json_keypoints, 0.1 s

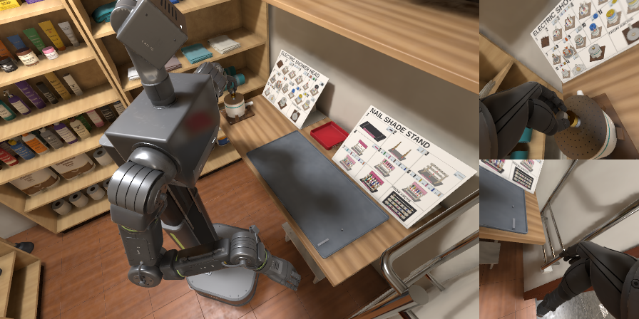R 380 -199 138, 0 0 -100, 100 0 0, 81, tips 13 -10 103, 18 89 104, 3 90 105, -11 90 102, -24 88 86. L -46 691 170, 0 0 -100, -46 -89 0, 11, tips 12 -26 104, 20 -49 105, 5 -51 105, -8 -35 50, -18 -34 45. Base. Camera 399 -407 925, -26 60 -75, 96 27 -11
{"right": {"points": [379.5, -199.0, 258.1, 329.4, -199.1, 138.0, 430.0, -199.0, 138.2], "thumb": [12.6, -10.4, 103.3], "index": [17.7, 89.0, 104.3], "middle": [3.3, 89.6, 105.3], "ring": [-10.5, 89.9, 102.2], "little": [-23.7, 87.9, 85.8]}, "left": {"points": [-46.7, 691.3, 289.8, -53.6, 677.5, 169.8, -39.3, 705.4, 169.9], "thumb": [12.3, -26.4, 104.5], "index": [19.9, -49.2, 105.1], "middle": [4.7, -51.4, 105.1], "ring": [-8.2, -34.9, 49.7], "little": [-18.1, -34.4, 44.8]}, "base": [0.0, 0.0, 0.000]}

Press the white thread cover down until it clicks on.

{"right": {"points": [379.6, -199.1, 258.1, 329.4, -199.1, 138.1, 430.0, -199.1, 138.1], "thumb": [12.5, -10.3, 103.3]}, "left": {"points": [-43.8, 689.9, 283.0, -48.8, 682.7, 162.9, -39.7, 700.5, 163.1], "thumb": [11.8, -31.8, 103.2], "index": [19.7, -47.9, 104.3], "middle": [4.7, -47.3, 103.4], "ring": [-8.2, -34.9, 49.0], "little": [-17.3, -33.7, 45.5]}, "base": [0.0, 0.1, 0.000]}
